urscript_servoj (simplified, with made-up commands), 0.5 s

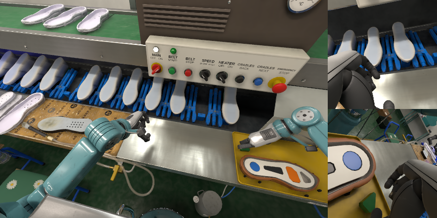R joints 44 43 -39 74 92 -85 -106, 477 -278 34, 17 8 -98, -42 91 0, 28, tips 16 17 106, 16 77 108, 6 44 74. L joints 5 23 -22 134 8 -77 63, 426 134 110, 15 -48 -87, -95 -31 0, 31, tips 16 -15 107, 16 -78 108, 7 -43 74. Torso joints 290. Base. Head 12 50. Camera 151 16 587, 63 13 -77, 21 -98 0
right: servoj([0.7762, 0.7458, -0.6852, 1.2911, 1.5972, -1.4811, -1.8507])
right: rq_move(180)
right: set_thumb([0.016, 0.017, 0.106])
right: set_index([0.016, 0.077, 0.108])
right: set_middle([0.006, 0.044, 0.074])
left: servoj([0.0944, 0.4063, -0.3783, 2.3452, 0.1448, -1.3421, 1.0937])
left: rq_move(174)
left: set_thumb([0.016, -0.015, 0.107])
left: set_index([0.016, -0.078, 0.108])
left: set_middle([0.007, -0.043, 0.074])
set_torso([0.290])
set_base([0.000, 0.000, 0.0000])
set_head([0.2109, 0.8716])

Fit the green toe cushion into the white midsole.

right: servoj([0.7679, 0.7289, -0.6900, 1.2498, 1.5873, -1.4668, -1.8881])
right: set_thumb([0.015, 0.017, 0.106])
left: servoj([0.0946, 0.4065, -0.3781, 2.3447, 0.1457, -1.3416, 1.0936])
left: set_middle([0.007, -0.044, 0.073])
set_base([0.000, 0.000, -0.0001])
